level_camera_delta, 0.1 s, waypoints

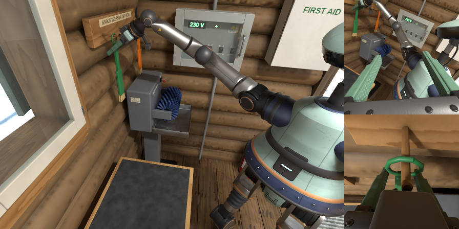R -263 248 845, -76 63 16, 20 -1 98, 48. L 324 176 194, -20 7 98, 88 -43 21, 80. Camera 837, 3 58 82, 100 -5 0

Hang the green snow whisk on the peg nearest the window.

R518492497500500500532 L500499500
